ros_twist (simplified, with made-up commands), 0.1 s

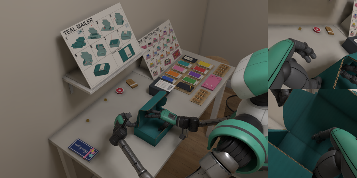R 491 32 58, 71 19 -68, 67 16 73, 96, tips 15 -11 123, 24 104 125, 6 104 125, -10 40 66, -21 39 59. L 554 146 129, -17 -80 -57, -98 20 0, 42, tips 14 -21 123, 24 -78 125, 6 -78 125, -10 -40 66, -21 -39 60. Base. Camera -13 855 1112, 47 -60 -64, -80 -60 -1

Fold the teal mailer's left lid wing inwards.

right_twist: {linear: {x: 0.000, y: 0.000, z: 0.000}, angular: {x: 0.00, y: 0.00, z: 0.00}}
right_gripper: {position: 0.096}
right_thumb: {thumb_x: 0.000, thumb_y: 0.000, thumb_z: 0.000}
right_index: {index_x: 0.000, index_y: 0.000, index_z: 0.000}
right_middle: {middle_x: 0.000, middle_y: 0.000, middle_z: 0.000}
right_ring: {ring_x: 0.000, ring_y: 0.000, ring_z: 0.000}
right_little: {little_x: 0.000, little_y: 0.000, little_z: 0.000}
left_twist: {linear: {x: -0.022, y: -0.072, z: 0.007}, angular: {x: 0.01, y: -0.03, z: 0.22}}
left_gripper: {position: 0.051}
left_thumb: {thumb_x: 0.004, thumb_y: 0.023, thumb_z: 0.001}
left_index: {index_x: 0.000, index_y: 0.000, index_z: 0.000}
left_middle: {middle_x: 0.000, middle_y: 0.000, middle_z: 0.000}
left_ring: {ring_x: 0.000, ring_y: 0.000, ring_z: 0.000}
left_little: {little_x: 0.000, little_y: 0.000, little_z: 0.000}
cmd_vel: {linear: {x: 0.000, y: 0.000}, angular: {z: 0.00}}
